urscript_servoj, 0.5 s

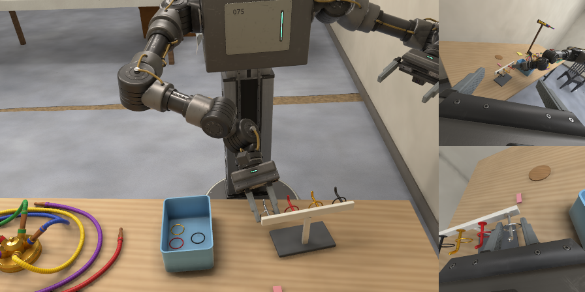R joints 80 21 -98 90 -35 -48 -46, 708 -76 106, 78 18 -60, 10 -98 -17, 37. L joints 33 67 -11 118 -46 15 -94, 533 298 327, 54 -80 -24, -80 -58 12, 110. Torso joints 719. Camera 1360 -221 786, -81 5 -58, 9 99 -5
servoj([1.3917, 0.3737, -1.7030, 1.5646, -0.6025, -0.8403, -0.8070]) # right
rq_move(170) # right
servoj([0.5677, 1.1671, -0.1978, 2.0629, -0.8004, 0.2567, -1.6385]) # left
rq_move(0) # left
set_torso([0.719])

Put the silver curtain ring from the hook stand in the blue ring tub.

servoj([1.4502, 0.4286, -1.6229, 1.8036, -0.9294, -0.9261, -0.5368]) # right
rq_move(193) # right
servoj([0.5725, 1.1661, -0.1997, 2.0609, -0.8030, 0.2573, -1.6377]) # left
set_torso([0.718])
